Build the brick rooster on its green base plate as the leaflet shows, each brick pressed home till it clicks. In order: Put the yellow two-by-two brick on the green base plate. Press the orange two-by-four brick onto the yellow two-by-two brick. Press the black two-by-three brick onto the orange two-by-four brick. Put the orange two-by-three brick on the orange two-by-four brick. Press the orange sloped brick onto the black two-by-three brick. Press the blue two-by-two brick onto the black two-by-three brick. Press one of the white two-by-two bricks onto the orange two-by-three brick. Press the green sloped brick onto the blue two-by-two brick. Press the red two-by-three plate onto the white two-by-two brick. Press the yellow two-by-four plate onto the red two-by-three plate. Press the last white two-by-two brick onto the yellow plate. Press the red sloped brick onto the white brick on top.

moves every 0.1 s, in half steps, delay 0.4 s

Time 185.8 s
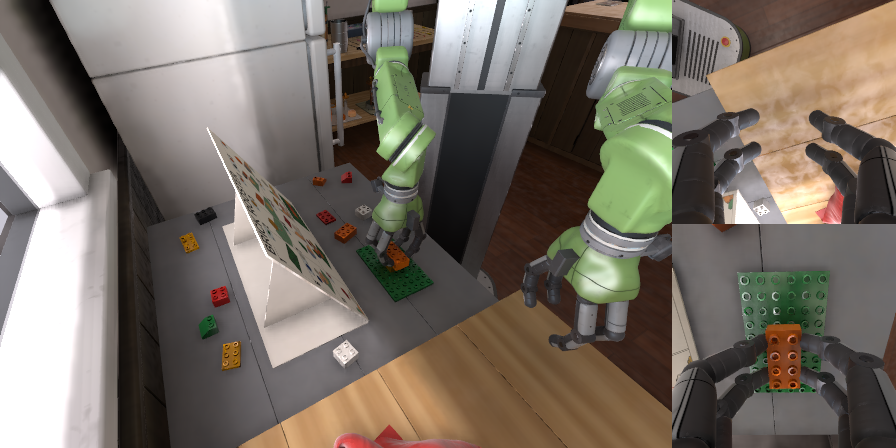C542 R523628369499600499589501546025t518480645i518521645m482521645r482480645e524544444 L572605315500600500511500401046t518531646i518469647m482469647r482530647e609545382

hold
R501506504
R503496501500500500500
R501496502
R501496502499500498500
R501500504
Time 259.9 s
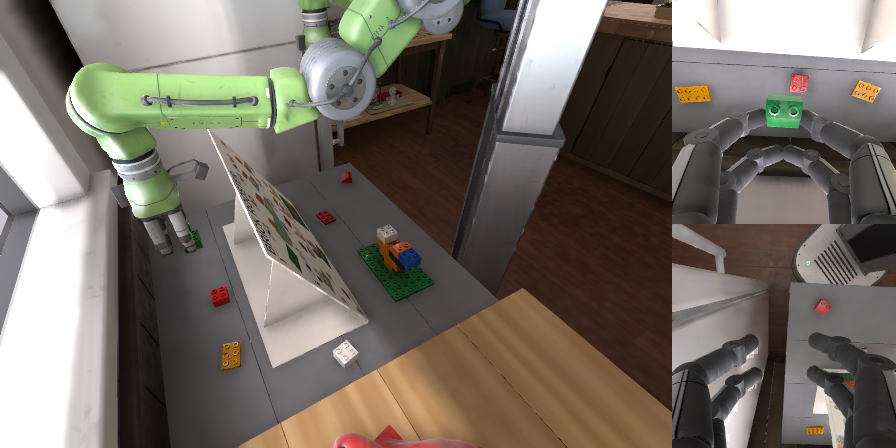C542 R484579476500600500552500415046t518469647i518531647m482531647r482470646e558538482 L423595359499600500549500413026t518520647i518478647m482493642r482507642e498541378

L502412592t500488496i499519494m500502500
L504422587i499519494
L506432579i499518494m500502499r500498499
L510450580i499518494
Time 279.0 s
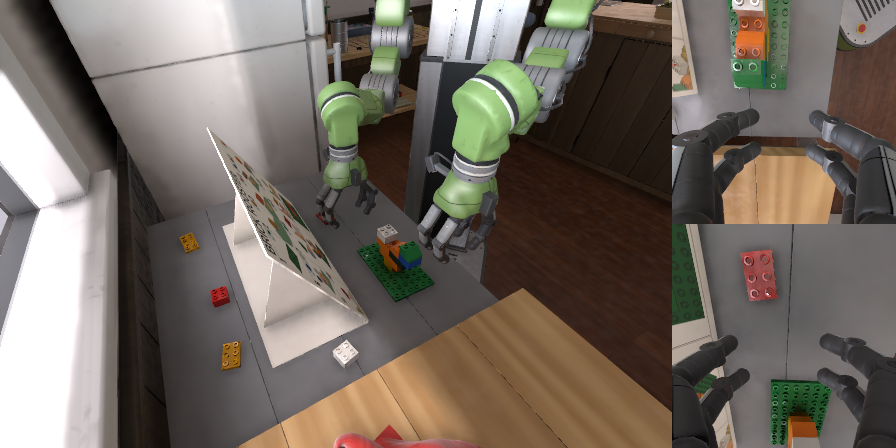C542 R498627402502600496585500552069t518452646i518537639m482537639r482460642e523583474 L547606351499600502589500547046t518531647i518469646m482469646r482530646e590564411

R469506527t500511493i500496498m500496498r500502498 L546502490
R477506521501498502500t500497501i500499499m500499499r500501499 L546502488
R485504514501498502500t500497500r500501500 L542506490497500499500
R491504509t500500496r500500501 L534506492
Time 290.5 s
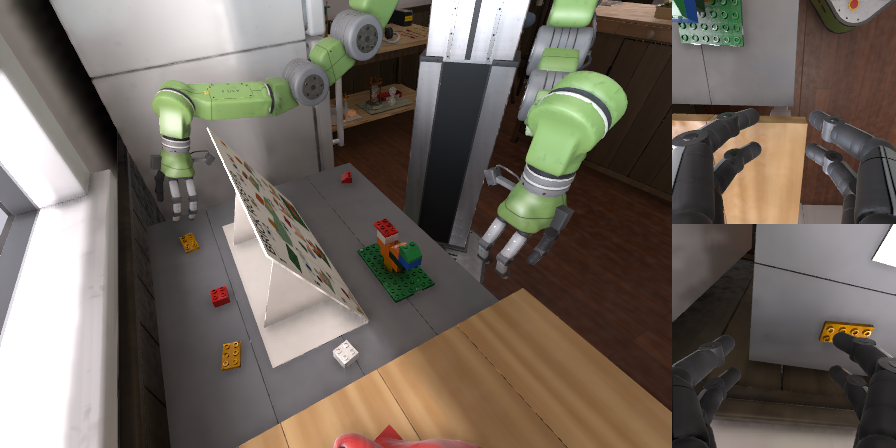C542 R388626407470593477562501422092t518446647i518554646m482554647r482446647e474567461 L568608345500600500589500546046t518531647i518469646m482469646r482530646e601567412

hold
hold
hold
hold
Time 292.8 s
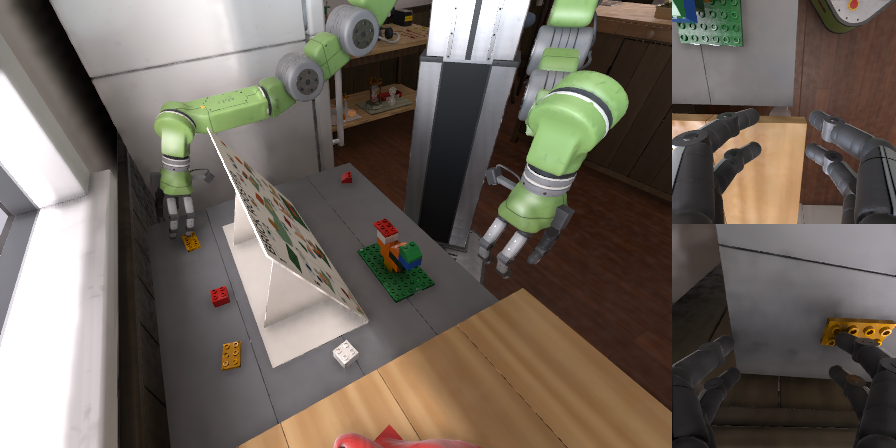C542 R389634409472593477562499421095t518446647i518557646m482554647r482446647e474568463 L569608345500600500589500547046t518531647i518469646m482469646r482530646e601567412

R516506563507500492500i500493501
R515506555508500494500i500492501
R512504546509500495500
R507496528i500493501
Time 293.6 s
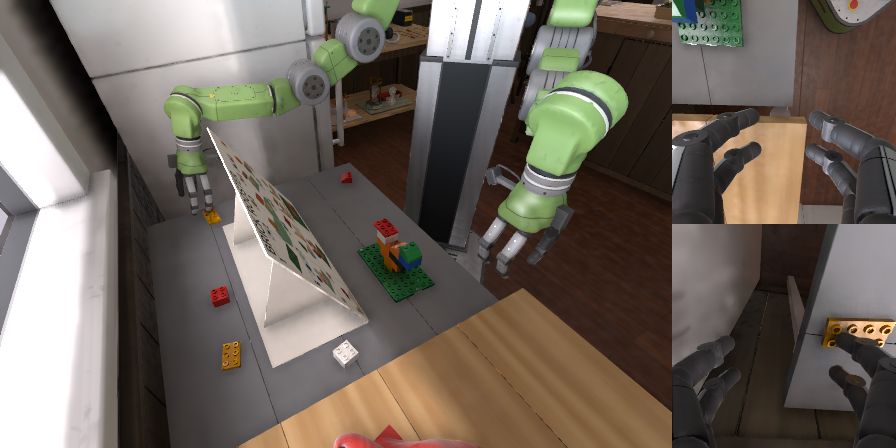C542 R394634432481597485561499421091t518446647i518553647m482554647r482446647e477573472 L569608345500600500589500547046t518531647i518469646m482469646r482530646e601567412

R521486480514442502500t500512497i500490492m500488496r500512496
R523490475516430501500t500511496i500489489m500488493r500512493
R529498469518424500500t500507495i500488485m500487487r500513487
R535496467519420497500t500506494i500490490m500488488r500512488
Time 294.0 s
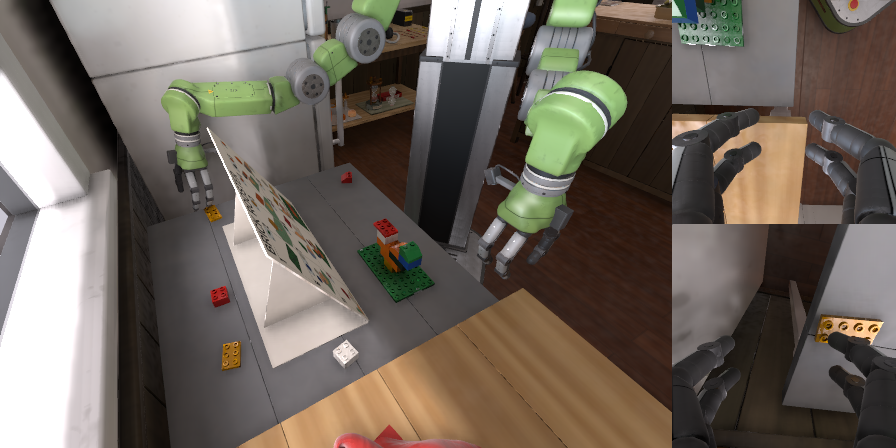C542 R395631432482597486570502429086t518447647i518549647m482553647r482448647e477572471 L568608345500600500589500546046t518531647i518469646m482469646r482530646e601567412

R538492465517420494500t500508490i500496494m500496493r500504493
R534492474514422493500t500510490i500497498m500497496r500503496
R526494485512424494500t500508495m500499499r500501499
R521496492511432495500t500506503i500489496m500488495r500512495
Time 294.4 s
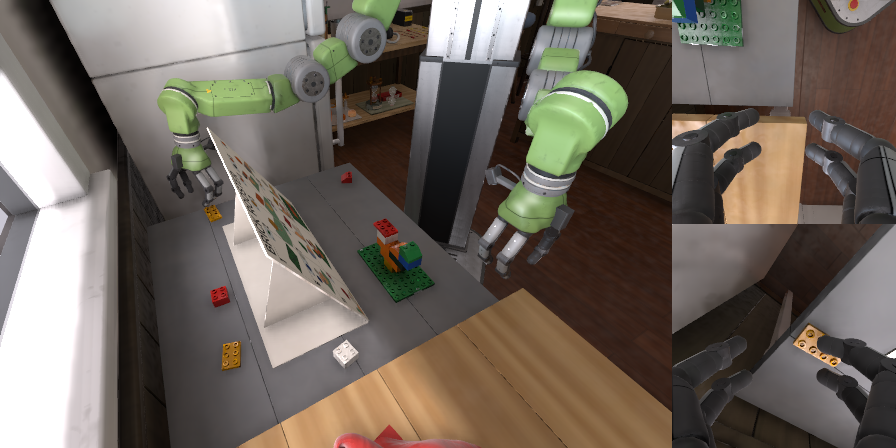C542 R400630425489599491596509475058t518460642i518533634m482535637r482465637e476568466 L568608345500600500589500547046t518531647i518469646m482469646r482530646e601567412

R516498496506444495500t500495503i500499500m500498499r500502499
R512502496504462496500t501498497
R509504495503476496500t501500495i500505502
R505502497t500502498i500498499m500497499r500503499
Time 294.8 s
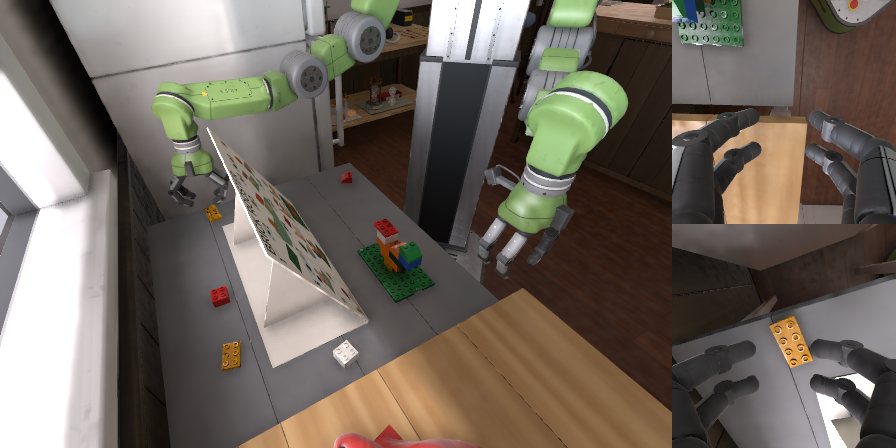C542 R407629420497600497594504533043t518471633i518529630m482531631r482469631e475563461 L569608345500600500589500546046t518531647i518469646m482469646r482530646e601567412

R503500501500496500500t500507499i500488495m500487495r500513495
Rt500498500i500501500m500501500r500499500
Rt500500499m500505502r500495502
hold
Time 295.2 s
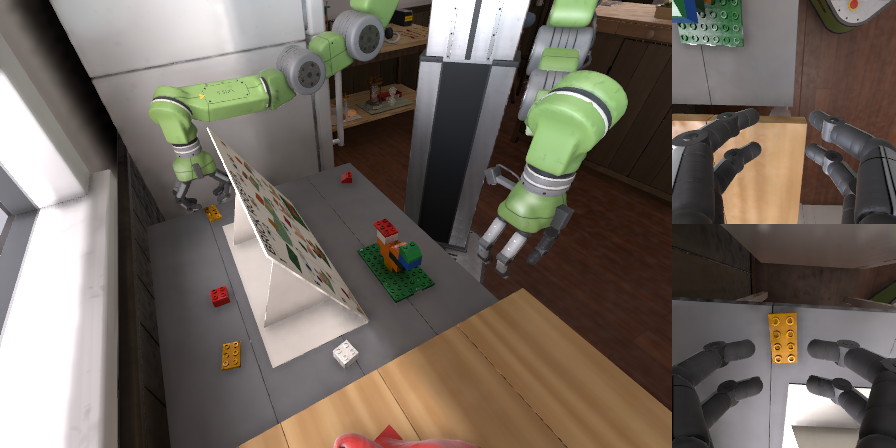C542 R409630419500600500583500556043t519470631i518528630m482528630r482472630e474561460 L568608345500600500589500546046t518531647i518469646m482469646r482530646e601567412

R503500501
R503514501
R505530502
R505540502
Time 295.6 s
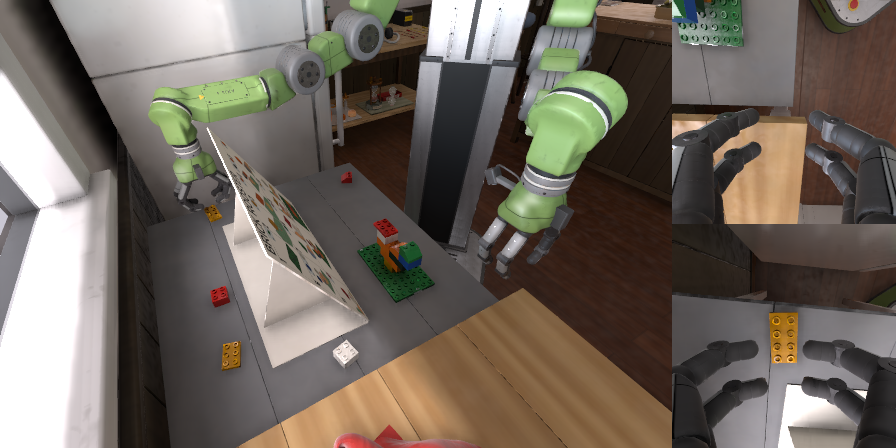C542 R408630420500600500583500556040t519471631i518527630m482527630r482473630e474561460 L569608345500600500589500546046t518531647i518469646m482469646r482530646e601567412

R503540501498502501500
R502532504
R504522503
R503510501
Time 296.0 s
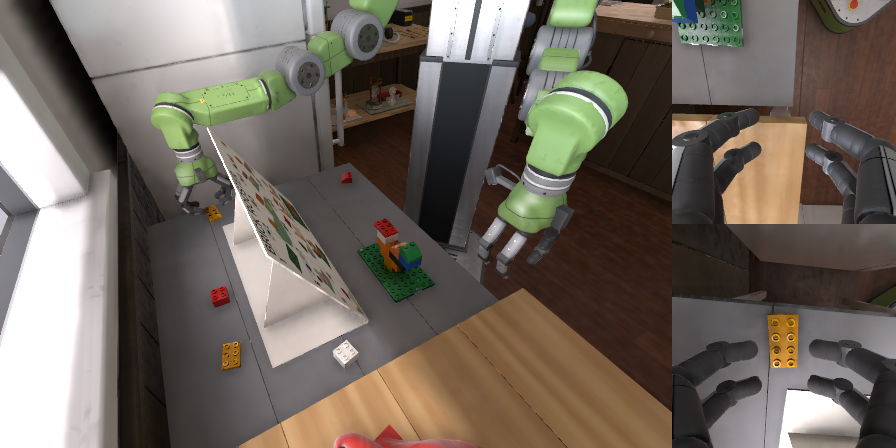C542 R409635420501600500583499556042t519471631i518529630m482529631r482471631e474563460 L569608345500600500589500546046t518531647i518469646m482469646r482530646e601567412

hold
hold
Rt500505500i500498500m500497500r500503500
Rt500507500i500492500m500492500r500508500
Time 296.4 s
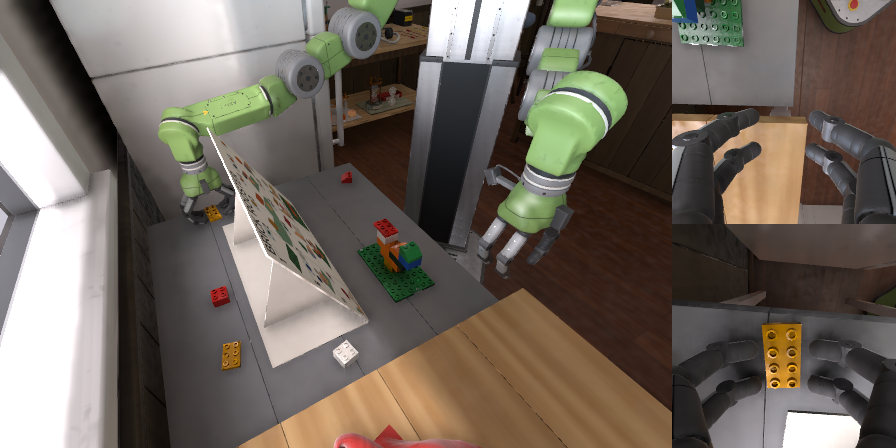C542 R409641420500600500583500556041t519471631i518529630m482529630r482471630e473564459 L568608345500600500589500546046t518531647i518469646m482469646r482530646e601567412

Ri500489500m500489500r500511500
Ri500494500m500495500r500505500
Rt500498500i500501500
Rt500498499i500499499m500498499r500502499
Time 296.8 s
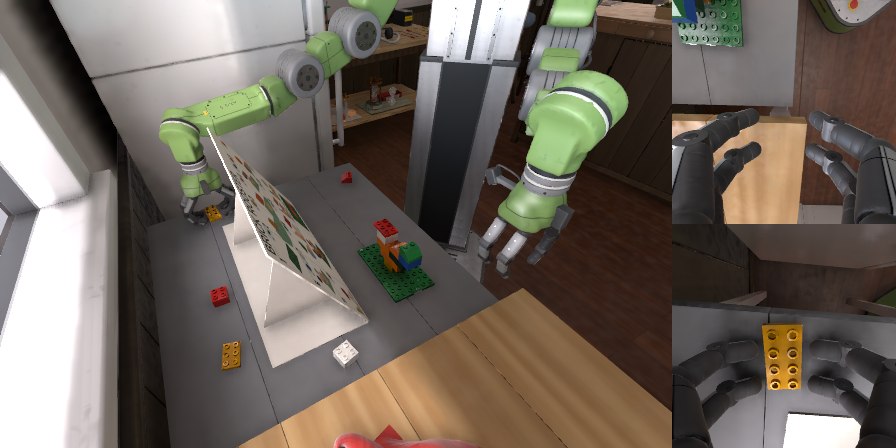C542 R409641420500600499583500556038t519474631i518528630m482528630r482472630e473564459 L569608345500600500589500546046t518531647i518469646m482469646r482530646e601567412

Rt500501499i500495498m500495498r500506498
Rt500503499i500492497m500492497r500509497
R504500503t500503499
R504494503r500508497
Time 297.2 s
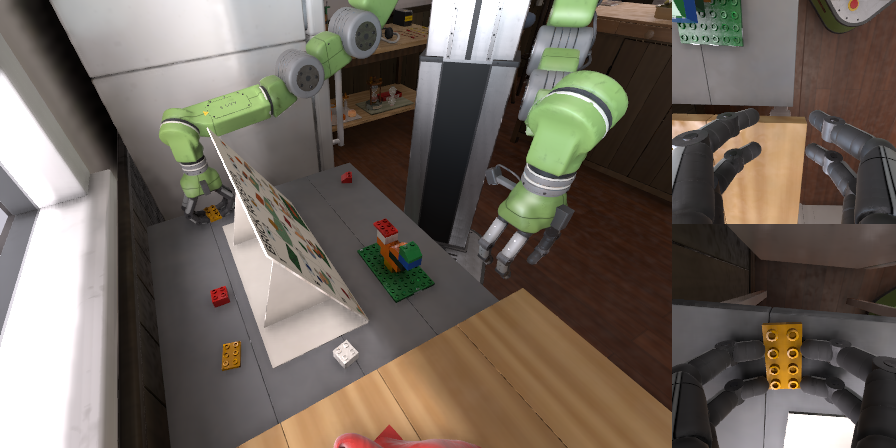C542 R409641420500600500583500556030t519477630i518522630m482522630r482478630e474564459 L569608345500600500589500547046t518531647i518469646m482469646r482530646e601567412

R504488503
R504482503
R503478501
R503482501
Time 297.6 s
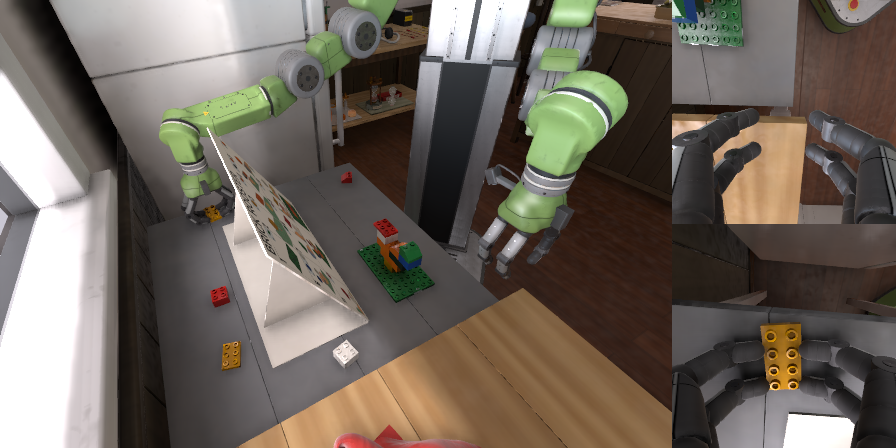C542 R409641420500600499583500556027t519477630i518520629m482521630r482479630e474564460 L569608345500600500589500547046t518531647i518469646m482469646r482530646e601567412

hold
hold
hold
R508484507500506500500t500506497i500489495m500488494r500515492
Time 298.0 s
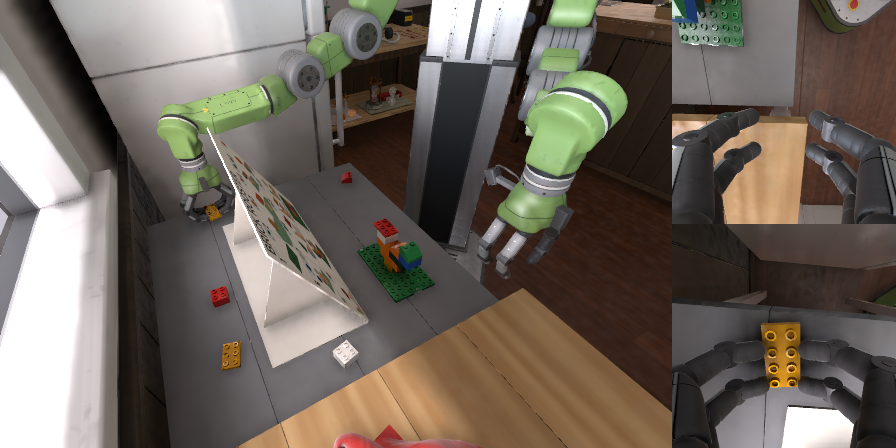C542 R409638420500600500583500556026t519477630i518520629m482520630r482479630e474564460 L568608345500600500589500546046t518531647i518469646m482469646r482530646e601567412

R516468519500514500500t500512493i500480489m500479488r500523486
R533456539500528500500t500514492i500477486m500476485r500526483
R553450556500542500500
R572448567500552500500i500477487m500477486
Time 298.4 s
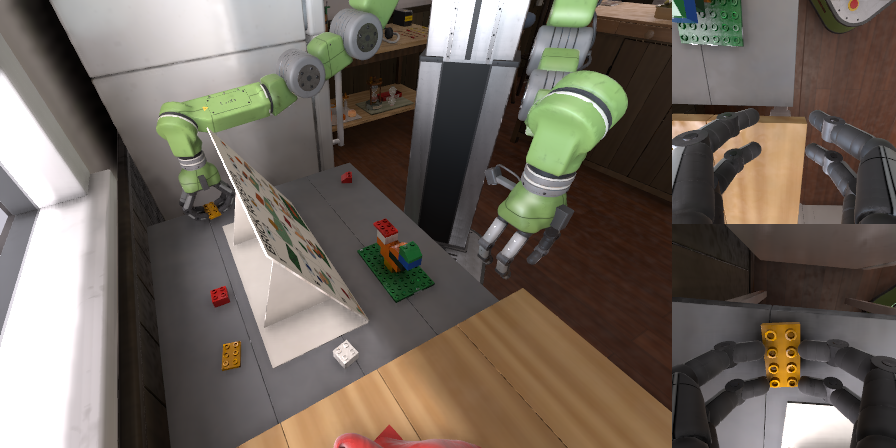C542 R409637420500600500584500554026t519477630i518520629m482520630r482479630e475564460 L568608345500600500589500547046t518531647i518469646m482469646r482530646e601567412

R588450568499556498500i500478487
R603458558501550497500r500526484
R612464544501538497500
R618472521501524497500i500478488m500478487
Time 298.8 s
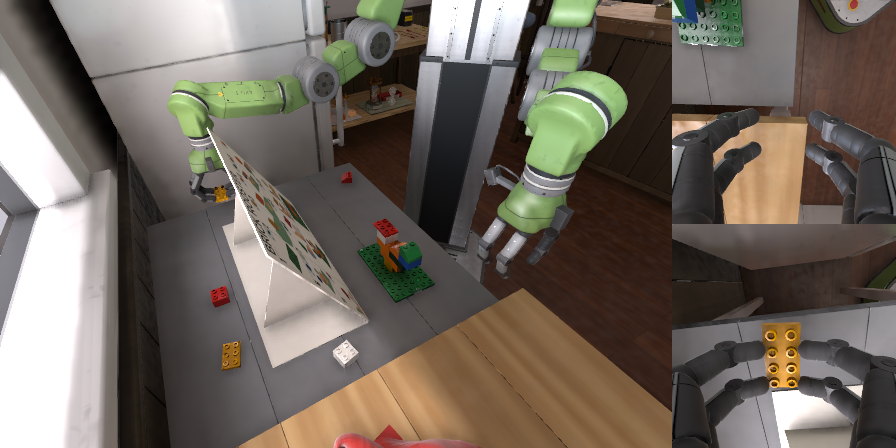C542 R419627431499600499596501528026t519478630i518520629m482520629r482478630e487572469 L568608345500600500589500547046t518531647i518469646m482469646r482530646e601567412

R622478501500514496500
R622484483500508496500e574494527 Le499502498
R618486467
R615490453
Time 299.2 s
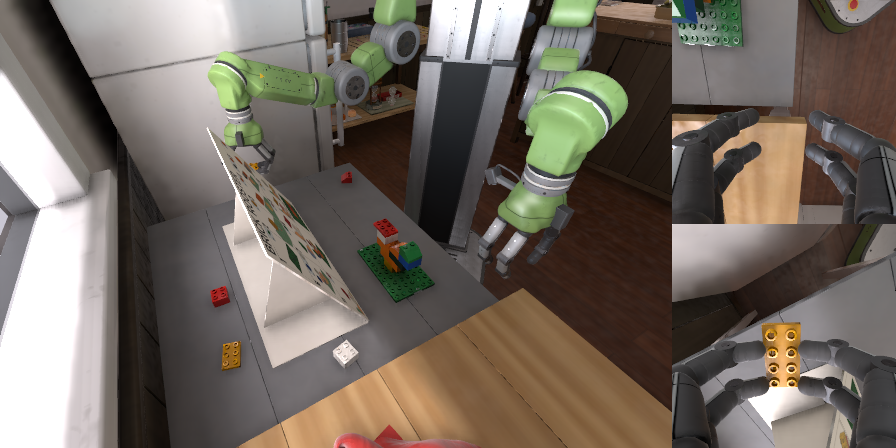C542 R446618440498600498600502499026t519478630i518520629m482520630r482478630e507578480 L569608345500600500589500547046t518531647i518469646m482469646r482530646e601567412

R610494442t500513493i500479488r500525485 L501500502
R603494430499498498500
R597492422499496498500
R593492415499490498500
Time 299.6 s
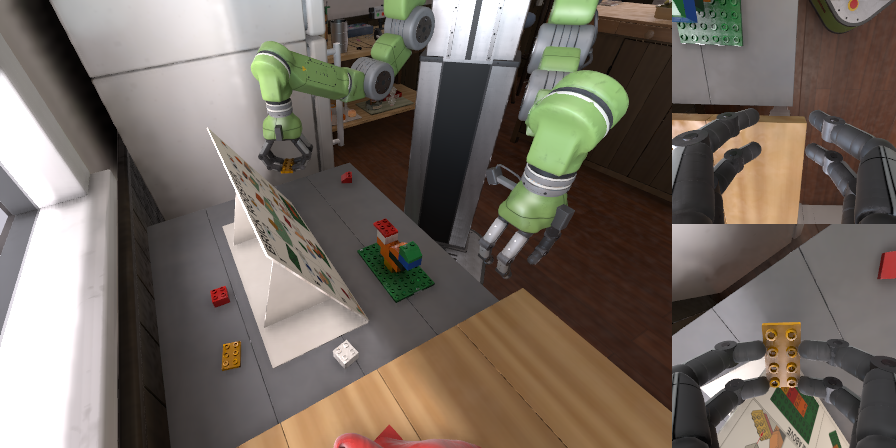C542 R467615433499600498600501496026t519478630i518520629m482520630r482478630e521577485 L569608345500600500589500547046t518531647i518469646m482469646r482530646e601567412

R589492410499484498500m500479488r500524486
R584490406497476499500
R581488403497470499500t499512493i500480489r500523486
R578488402497464499500
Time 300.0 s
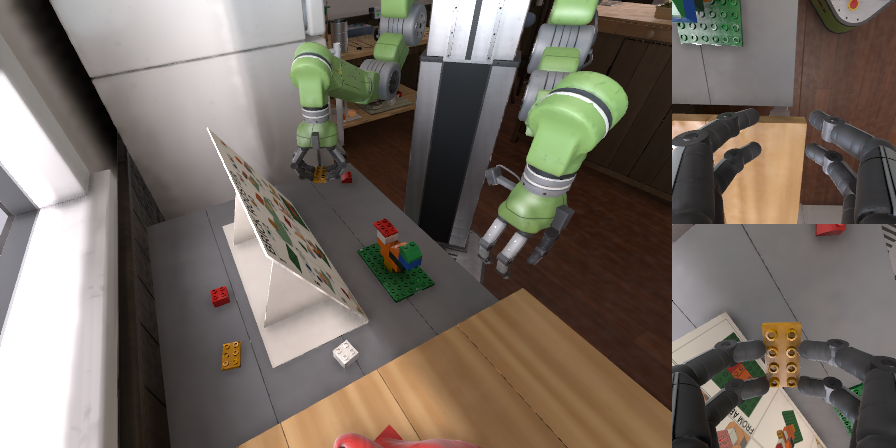C542 R488614417499600498600501500026t519478630i518520629m482520630r482479630e524578482 L569608345500600500589500546046t518531647i518469646m482469646r482530646e601567412

R575488404497460499500m500480488
R565490416497464499500r500522487
R555494432498470501500
R543500451496480502500
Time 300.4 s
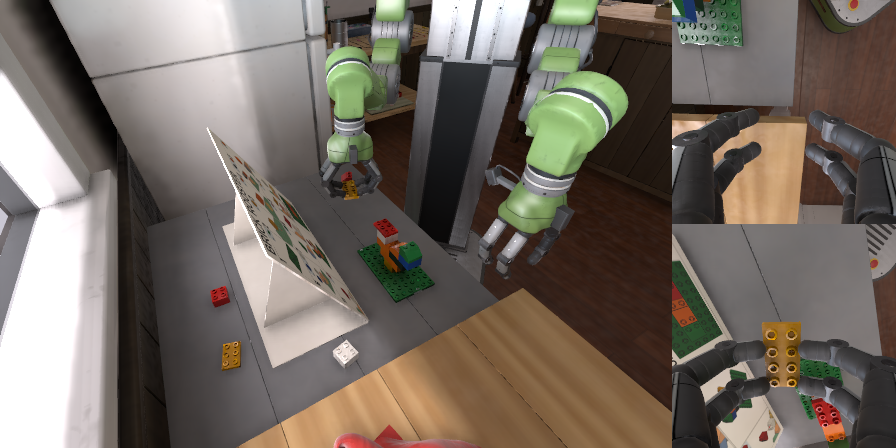C542 R508611393499600497597501524026t518478630i518520629m482520630r482479630e524576468 L569608345500600500589500546046t518531647i518469646m482469646r482530646e601567412

R531502469497488499500
R517502485
hold
R501498502
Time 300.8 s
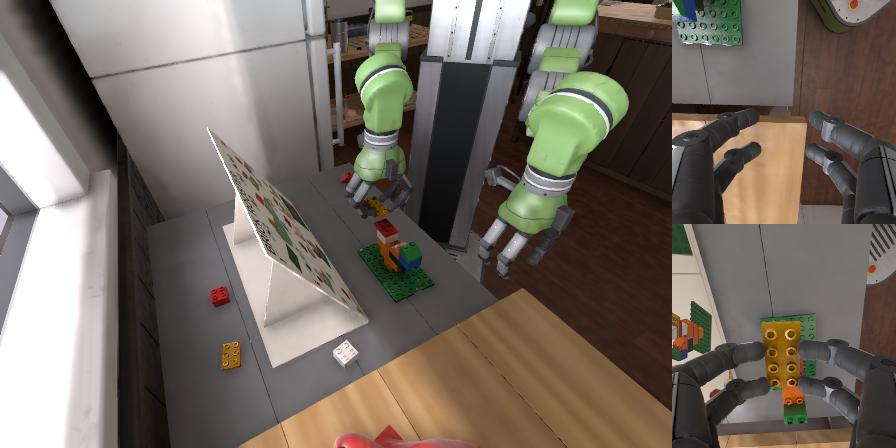C542 R517611381499600497591502541026t518478630i518520629m482520630r482479630e526573456 L569608345500600500589500546046t518531647i518469646m482469646r482530646e601567412

R499498503498500501500
hold
hold
hold
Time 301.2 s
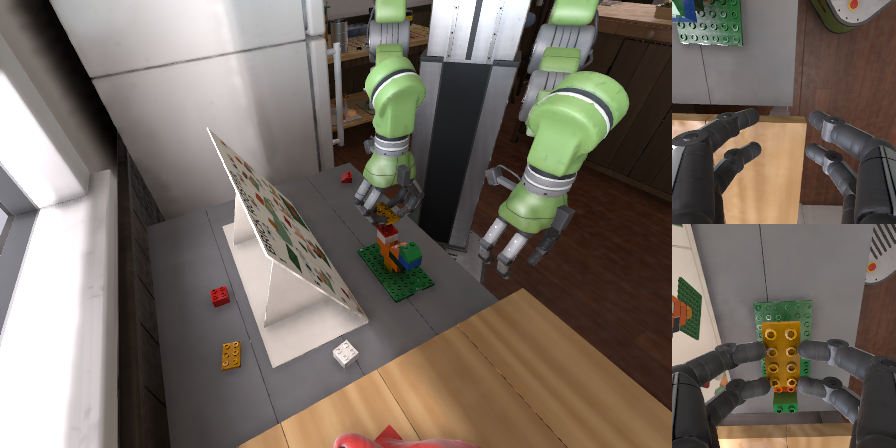C542 R520611379500600496590502543026t518478630i518520629m482520630r482480630e527573454 L569608345500600500589500546046t518531647i518469646m482469646r482530646e601567412

hold
hold
R499500503
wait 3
R500510500
R500522500502498499500
R501524502
R499520503
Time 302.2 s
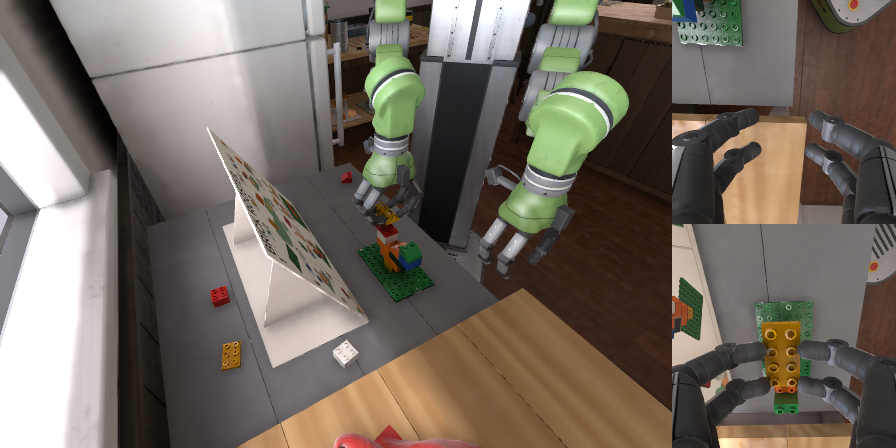C542 R519611379499600496590502543026t518478630i518520629m482520630r482480630e527573454 L569608345500600500589500546046t518531647i518469646m482469646r482530646e601567412

R501514502
R501510502
R501506502
hold
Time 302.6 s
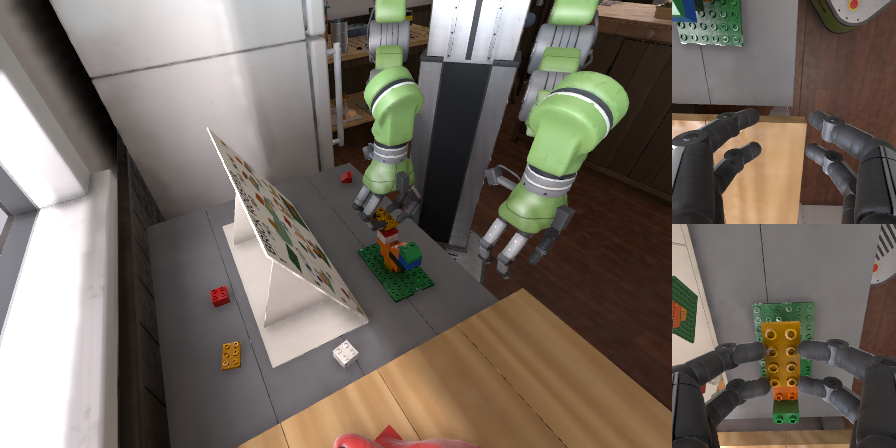C542 R519616378500600497590501544026t518478630i518520629m482520630r482480630e527576454 L569608345500600500589500546046t518531647i518469646m482469646r482530646e601567412

hold
R501508502
R501512502
R501516502
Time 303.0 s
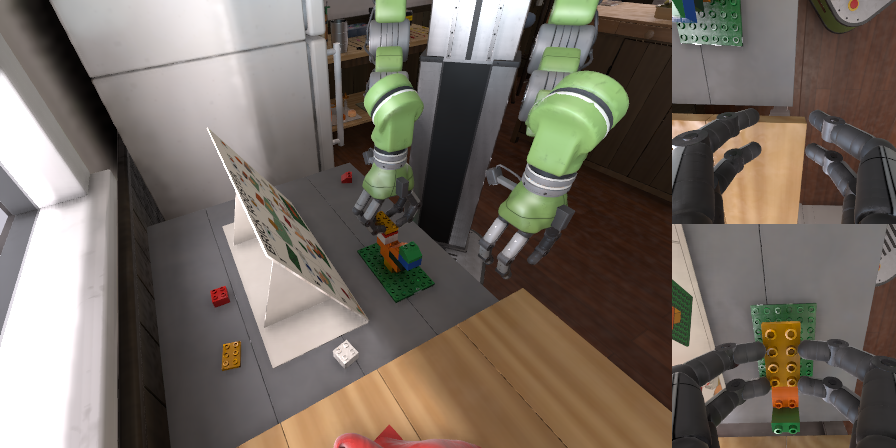C542 R519617378500600496590502544026t518478630i518520629m482520630r482480629e527576454 L569608345500600500589500546046t518531647i518469646m482469646r482530646e601567412

R502520504502500499500
Rt501513492i499479488m499478487r499523487
hold
Rt500514493i500478487m500477486
R502514504
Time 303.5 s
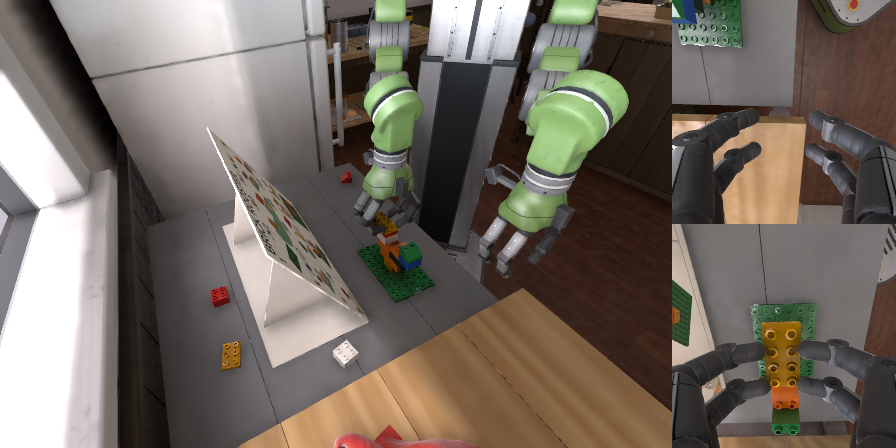C542 R519618378500600496590502544026t518478629i518520629m482520630r482479629e527577454 L569608345500600500589500546046t518531647i518469646m482469646r482530646e601567412

R501514502502500499500t499510495i500483491m500482491r500518491 L502498499500502500500
R501508502t500504499i500494498m500493498r500507498 L506496499500516500500
R501504502t501499500i500500501m500500501r500500501 L513494498500534500500
R501502502t501498500i500501500m500501500r500499500 L521492496500554500500
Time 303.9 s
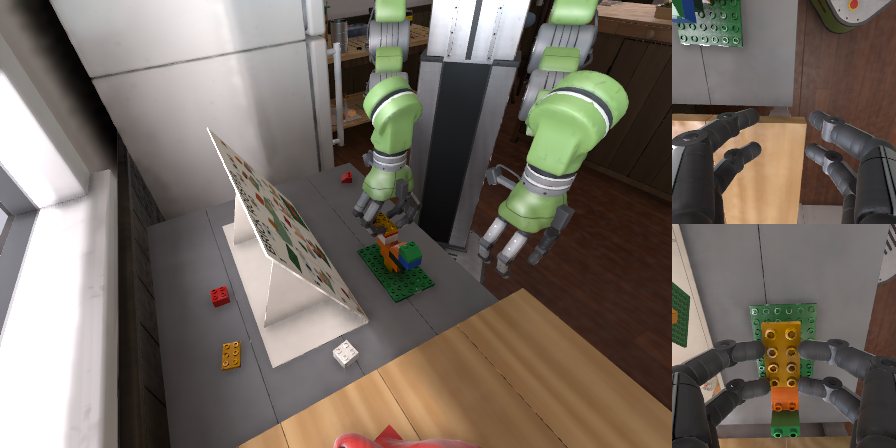C542 R519618378500600496590502544026t518478629i518520629m482520629r482479629e527577454 L569608345500600500589500546046t518531647i518469646m482469646r482530646e601567412

R499500503t501497500i500502500m500502500r500498500 L529490494500568500500
Rt501497500i500503500m500503500r500497500 L534486496499580498500
R499496503t500494500i500507500m500508500r500493500 L535484498500586500500
R499488503t500496501i500507501r500491502 L534484496500588500500
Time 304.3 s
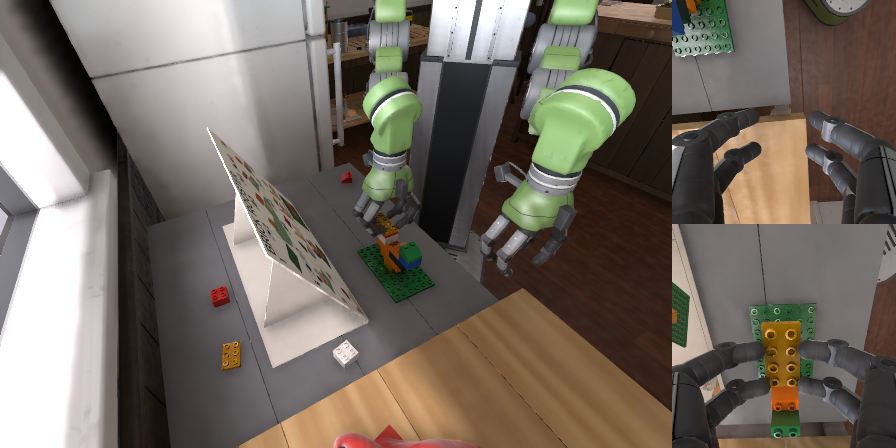C542 R520618378501600497590501544027t519477629i518520629m482520630r482479629e527577454 L571607344500600500597500524046t518531647i518469646m482469646r482530646e602565412

R499476503i500506501r500491502 L534486496500588500500
R499466503t499500501m500503501r500493502 L534486496499588498500
R494460505t499497502i500499500m500499500r500499500 L534486496499588498500
R472460516t499500501i500494498m500494499r500508498 L534484496500590500500
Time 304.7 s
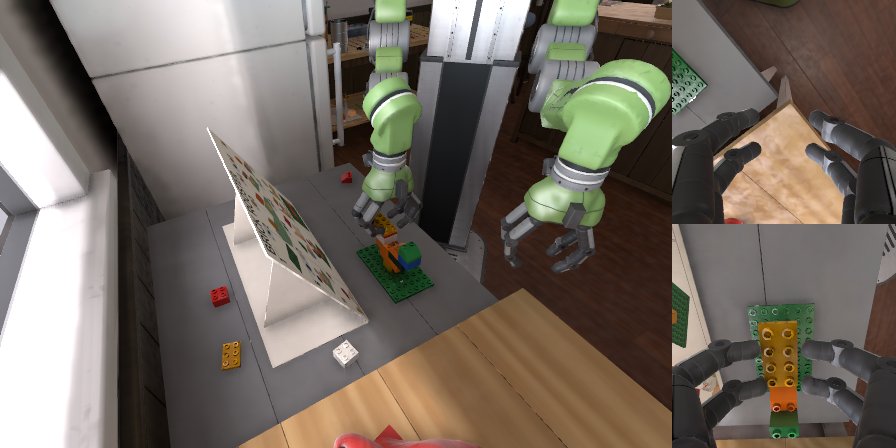C542 R519617378500600497590501544039t519471630i518526630m482527630r482472630e527576454 L580604343500600500589500455046t518531647i518469646m482469646r482530646e605561413

R449466528503500501500t500501499i500501500m500501500r500503499 L533486494500588500500
R441472530504500500500 L528492497500576500500
R445480528504500500500e487488502 L522498500499562498500e508482503
R458490523i500502501 L518504500499546498500
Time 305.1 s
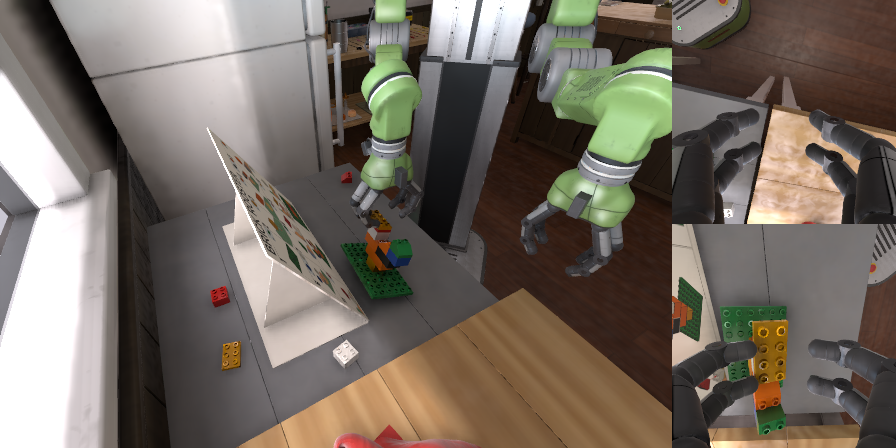C542 R517610380501600497590501544041t518470631i518526630m482527630r482469632e526572454 L586601342500600500550500413046t518531647i518469646m482469646r482530646e608556414

R472496516501500502500 L513506498500530500500
R485498510 L506504499500516500500
Re500468504
R501498502
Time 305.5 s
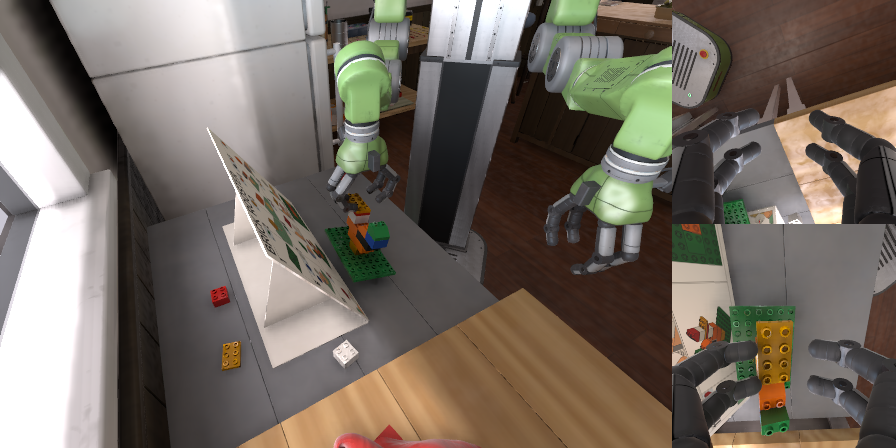C542 R505606385501600500590500544041t518471630i518529630m482529630r482471631e522570456 L591601341500600500504500400046t518531647i518469646m482469646r482530646e611552414

Re502468504
hold
Re502470504
Rr500501499e502470504 L500498504
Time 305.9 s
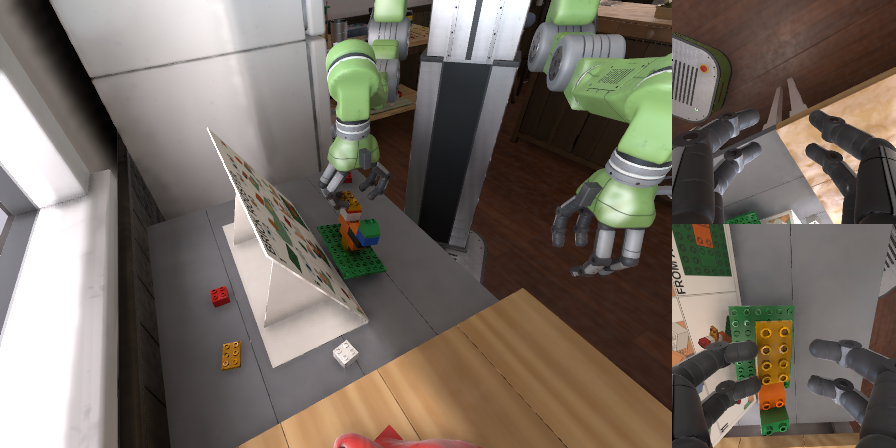C542 R503606386500600500590500544042t518471630i518529631m482529630r482471631e521569457 L592602340500600500497500400046t518531647i518469646m482469646r482530646e611552414

Re502470504
Re502470504 L499498503
Re502470504 L499498503
Re502470504
Re502470504
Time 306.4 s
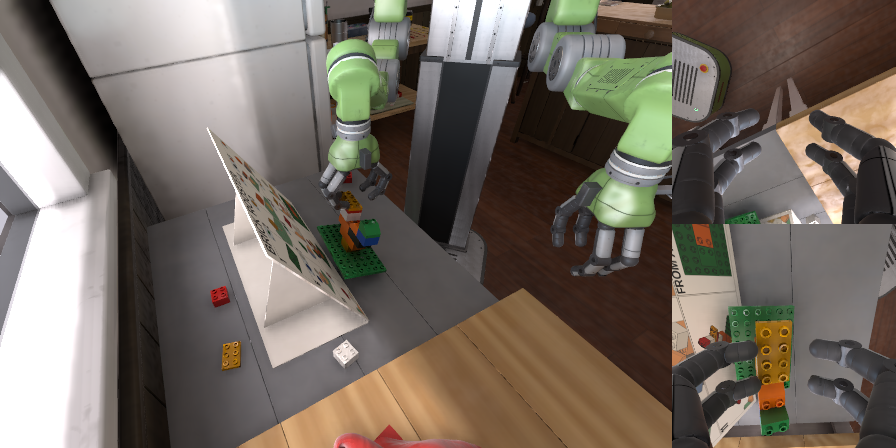C542 R504606386500600500590500544042t518471630i518529631m482529630r482471631e521569457 L592602340500600500497500400046t518531647i518469646m482469646r482530646e611552414

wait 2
B500501497
B501506490
B502513480
B503519469
B504525458
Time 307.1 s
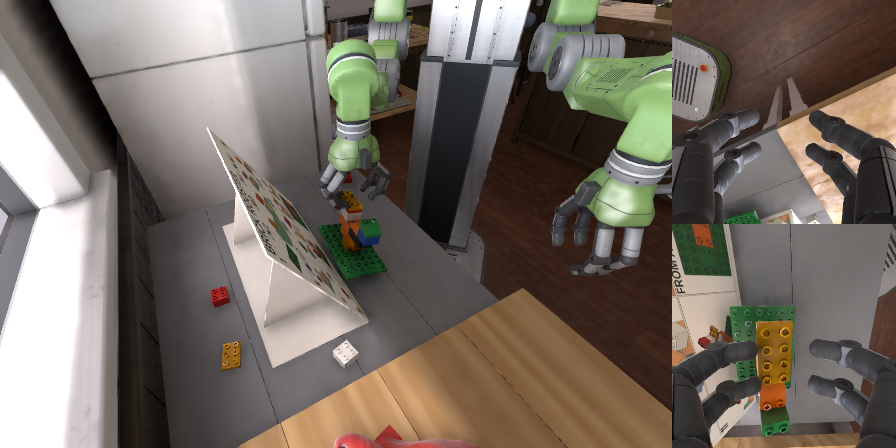C542 R503606386500600500590500543042t518471630i518529631m482529630r482471630e521569457 L591602340500600500497500400046t518531647i518469646m482469646r482530646e611552414

B505530448
B505535441
B506539434
B508542428
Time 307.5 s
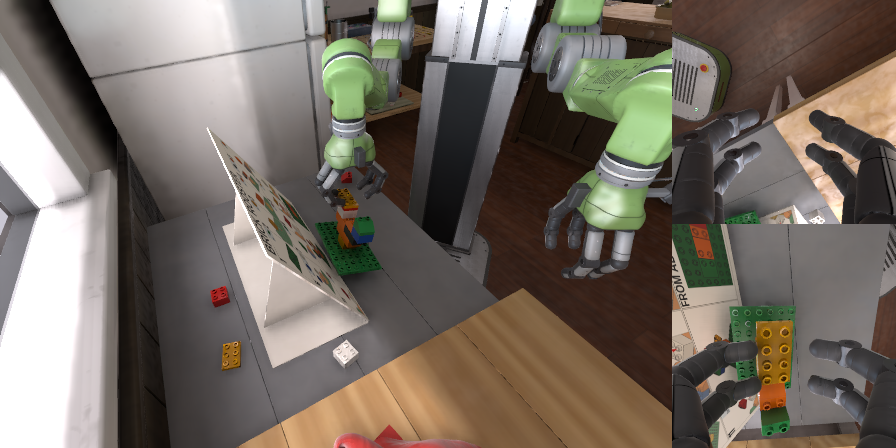C542 R501606389500600500593500537042t518471630i518529631m482529630r482471630e525569458 L586601337501600500490500400046t518531647i518469646m482469646r482530646e610552408

Rr500500501 B509544424
Rt500500501 B509546422
B508547421
B508546421
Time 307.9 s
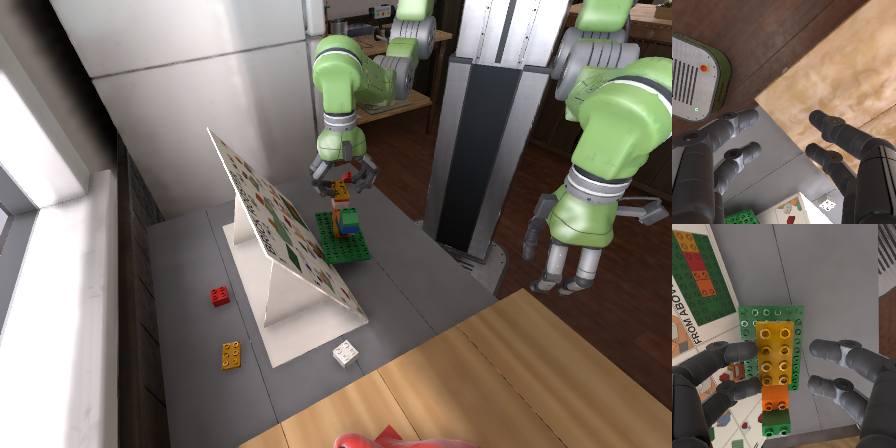C542 R496606397500600500598500519042t518471630i518529631m482529630r482472630e533569461 L570601331500600500472500404046t518531647i518469646m482469646r482530646e607552395

B508544424
B508542428
B507539433
B507536439
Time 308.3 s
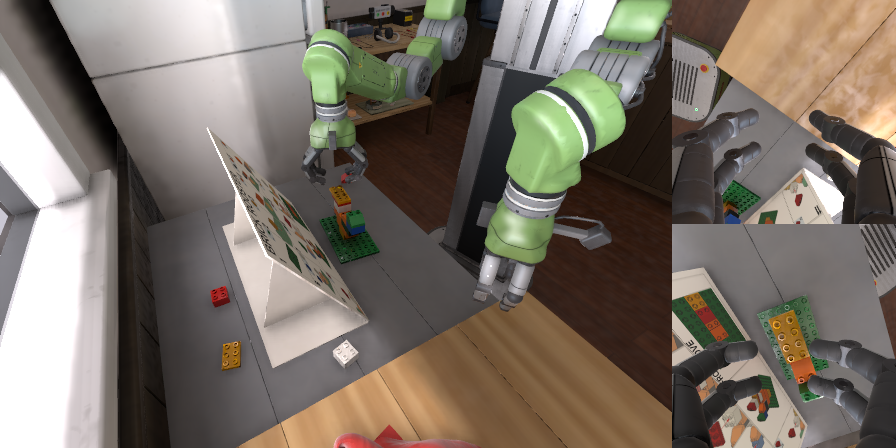C542 R493606408500600500600500496042t518471631i518529631m482529630r482471631e543569462 L549602326501600500450500413046t518531647i518469646m482469646r482530646e599552380

B506531447
B504526456
B502520466
L503496505499500502500 B502514477
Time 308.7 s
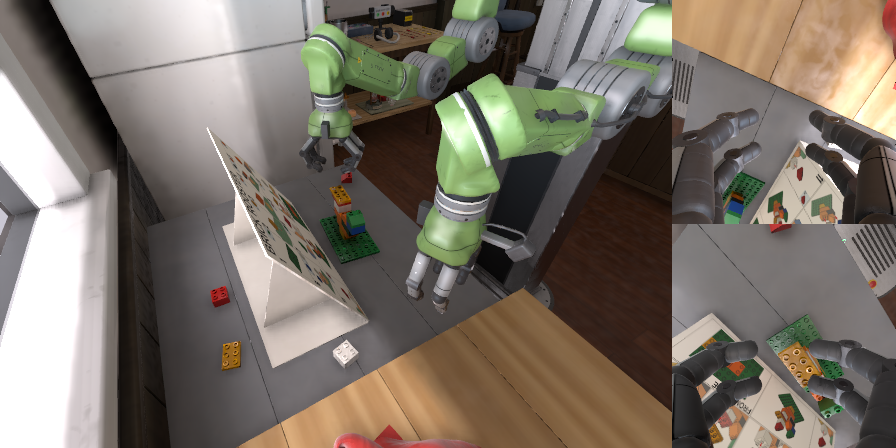C542 R492606419500600500597500474042t518471631i518529631m482529630r482471631e552569461 L529602327500600500433500426046t518531647i518469646m482469646r482530646e590552370

B501507488
hold
hold
hold
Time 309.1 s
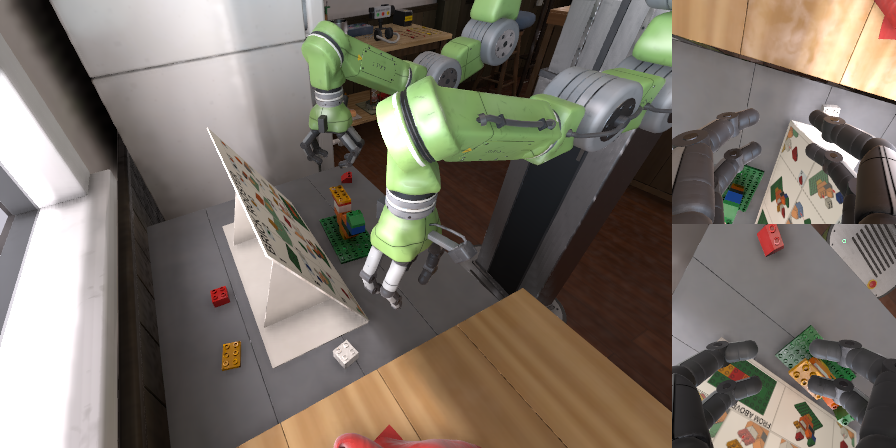C542 R492606425500600500593500463042t518471631i518529631m482529630r482471631e556569460 L518602329500600500424500435046t518531647i518469646m482469646r482530646e585552365

hold
hold
L492512490
L480528482500498500500
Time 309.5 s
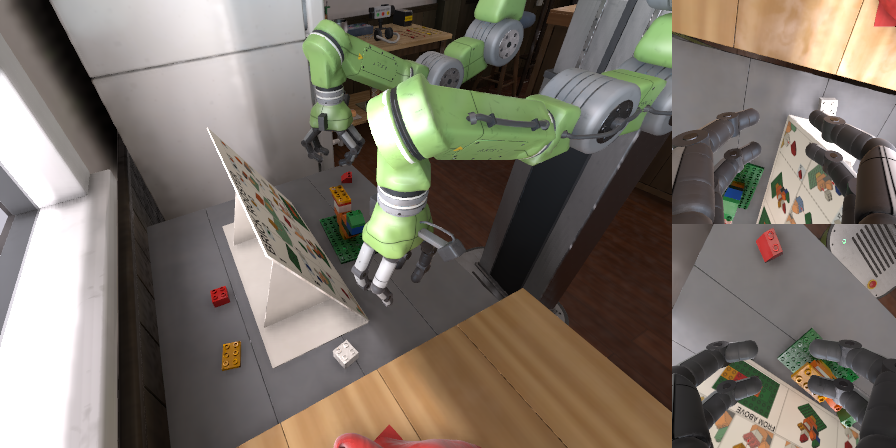C542 R492606426500600500592500462042t518471631i518529631m482529630r482471631e557569460 L516601330500600500424500436046t518531647i518469646m482469646r482530646e585553365

L470544473
L461556467500502500500
L454562463
L449560464
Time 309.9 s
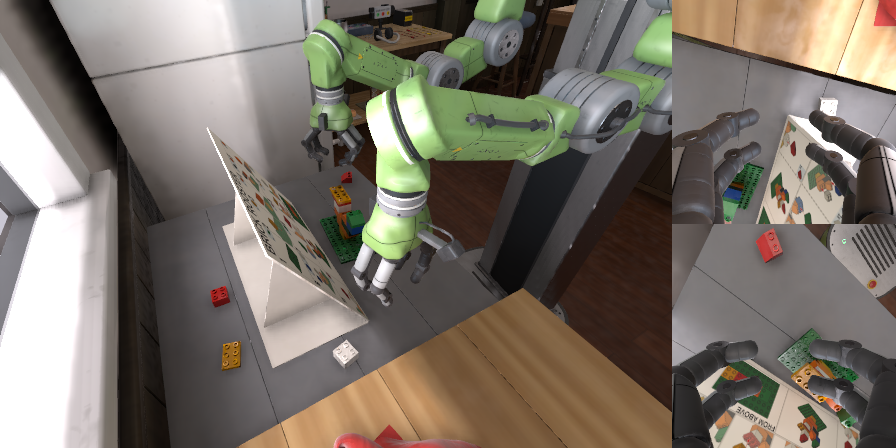C542 R492606426500600500592500462042t518471631i518529631m482529630r482471631e557569460 L515604328500600500424500435046t518531647i518469646m482469646r482530646e582553363

L458550472
L468536481
L480522489
L487512495
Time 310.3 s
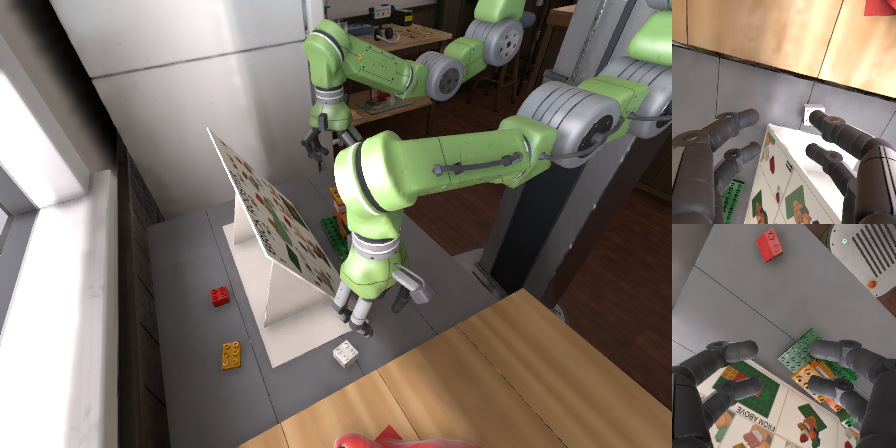C542 R492606426500600500592500462042t518471631i518529631m482529630r482471631e557569460 L505618320501600501423502436046t518531647i518469646m482469646r482530646e572555357

L494506498
hold
hold
hold
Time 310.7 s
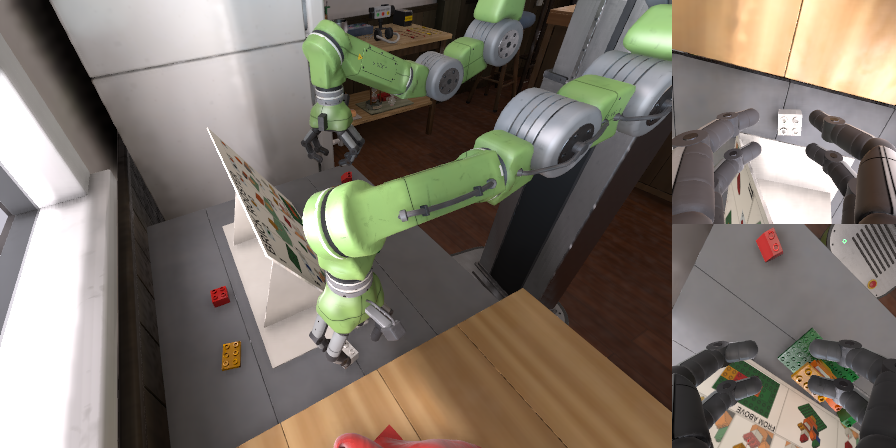C542 R492606426500600500592500462042t518471631i518529631m482529630r482471631e557569460 L500624317501600501423501436046t518531647i518469646m482469646r482530646e567555353

L501514502
L501530502
L501540502
L500538500t500497500i500503500m500503500r500497500
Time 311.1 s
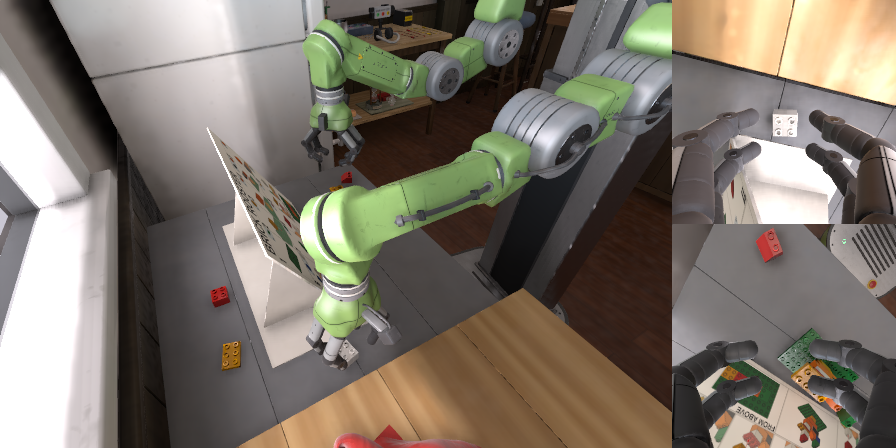C542 R492606426500600500592500462042t518471631i518529631m482529630r482471631e557569460 L499625317500600500423500436046t518531647i518469646m482469646r482530646e567555354

L502530501t500492500i500508500m500508500r500492500
L503522503t500488500i500512500m500512500r500488500
L503510503t500495500i500505500m500505500r500496500
Lt500492498i500512497m500512497r500488497
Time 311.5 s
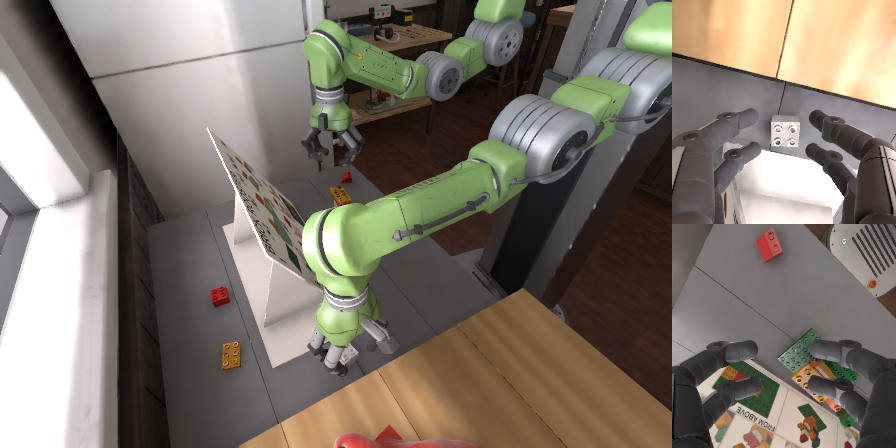C542 R492606426500600500592500462042t518471631i518529631m482529630r482471631e557569460 L499632317501600500423501436045t518530647i518469646m482470646r482530646e566557353

L502498501t500484493i500524490m500525489r500475489
Lt500474488i500536481m500538480r500462480
Lt500479489i500530483m500539479r500461479
Lt500491495i500513493m500534483r500466483
